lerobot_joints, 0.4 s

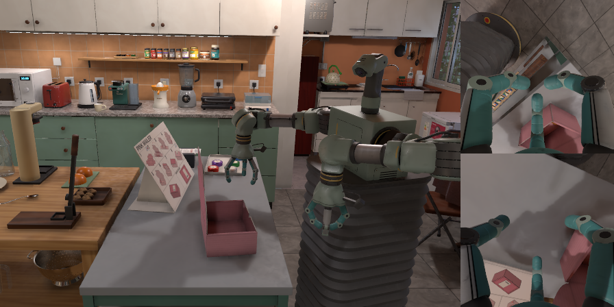R joints 80 46 -72 120 -137 128 143, 429 -212 120, 1 0 -100, 45 89 1, 91, tips 0 -53 146, 46 27 147, -47 27 147. L joints 128 64 -125 133 -108 95 93, 349 303 151, 0 0 -100, 53 85 0, 23, tips 0 20 133, 17 -10 133, -17 -10 133. Torso joints 392. Base. Camera 895 1152 693, -28 -91 -31, -96 28 2
{"right_j1.pos": 80.1, "right_j2.pos": 46.5, "right_j3.pos": -72.3, "right_j4.pos": 119.6, "right_j5.pos": -136.9, "right_j6.pos": 127.8, "right_j7.pos": 143.1, "right_grip.pos": 64, "right_thumb_x.pos": 0.0, "right_thumb_y.pos": -53.4, "right_thumb_z.pos": 146.2, "right_index_x.pos": 46.0, "right_index_y.pos": 27.0, "right_index_z.pos": 146.6, "right_middle_x.pos": -46.6, "right_middle_y.pos": 26.7, "right_middle_z.pos": 146.8, "left_j1.pos": 127.7, "left_j2.pos": 64.2, "left_j3.pos": -124.7, "left_j4.pos": 133.5, "left_j5.pos": -107.6, "left_j6.pos": 95.1, "left_j7.pos": 93.1, "left_grip.pos": 16, "left_thumb_x.pos": 0.0, "left_thumb_y.pos": 19.7, "left_thumb_z.pos": 133.0, "left_index_x.pos": 17.1, "left_index_y.pos": -10.4, "left_index_z.pos": 132.8, "left_middle_x.pos": -16.8, "left_middle_y.pos": -9.7, "left_middle_z.pos": 132.7, "t1.pos": 392.0, "forward.pos": 0.0, "left.pos": 0.0, "turn_left.pos": 0.0}

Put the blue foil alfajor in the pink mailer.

{"right_j1.pos": 76.7, "right_j2.pos": 68.9, "right_j3.pos": -69.1, "right_j4.pos": 121.1, "right_j5.pos": -133.3, "right_j6.pos": 123.7, "right_j7.pos": 135.5, "right_grip.pos": 64, "right_thumb_x.pos": 0.0, "right_thumb_y.pos": -53.6, "right_thumb_z.pos": 146.2, "right_index_x.pos": 46.3, "right_index_y.pos": 27.1, "right_index_z.pos": 146.6, "right_middle_x.pos": -46.9, "right_middle_y.pos": 26.8, "right_middle_z.pos": 146.8, "left_j1.pos": 127.6, "left_j2.pos": 64.1, "left_j3.pos": -124.7, "left_j4.pos": 133.4, "left_j5.pos": -107.6, "left_j6.pos": 95.1, "left_j7.pos": 93.1, "left_grip.pos": 17, "left_thumb_x.pos": 0.0, "left_thumb_y.pos": 20.5, "left_thumb_z.pos": 132.7, "left_index_x.pos": 17.7, "left_index_y.pos": -10.5, "left_index_z.pos": 133.2, "left_middle_x.pos": -16.7, "left_middle_y.pos": -9.5, "left_middle_z.pos": 132.4, "t1.pos": 392.0, "forward.pos": 0.0, "left.pos": 0.0, "turn_left.pos": 0.0}
